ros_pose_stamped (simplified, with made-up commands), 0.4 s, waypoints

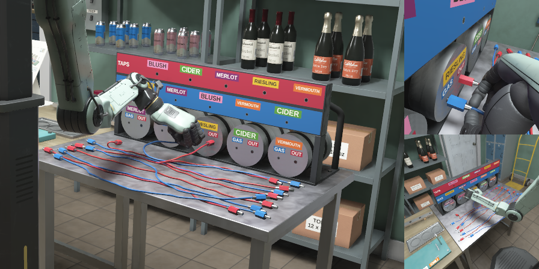R 653 -10 45, 46 -9 -89, 0 -99 10, 0, tips 22 44 128, 25 67 130, 8 52 88, -13 49 78. Base. Camera -859 -987 558, 82 51 -25, 54 -84 7
pose: {position: {x: 0.6526, y: -0.0095, z: 0.0452}, orientation: {x: 0.971, y: 0.011, z: 0.234, w: 0.049}}
gripper: {position: 0.0000}
thumb: {thumb_x: 0.0224, thumb_y: 0.0436, thumb_z: 0.1280}
index: {index_x: 0.0248, index_y: 0.0666, index_z: 0.1304}
middle: {middle_x: 0.0082, middle_y: 0.0522, middle_z: 0.0884}
ring: {ring_x: -0.0133, ring_y: 0.0487, ring_z: 0.0785}
base: {forward: 0.0000, left: 0.0000, turn_left: 0.000}

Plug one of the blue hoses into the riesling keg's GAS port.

pose: {position: {x: 0.6751, y: -0.0062, z: 0.0493}, orientation: {x: 0.971, y: 0.011, z: 0.234, w: 0.050}}
gripper: {position: 0.0007}
thumb: {thumb_x: 0.0225, thumb_y: 0.0446, thumb_z: 0.1290}
index: {index_x: 0.0248, index_y: 0.0686, index_z: 0.1304}
middle: {middle_x: 0.0082, middle_y: 0.0522, middle_z: 0.0894}
ring: {ring_x: -0.0133, ring_y: 0.0487, ring_z: 0.0795}
base: {forward: -0.0001, left: 0.0000, turn_left: 0.000}
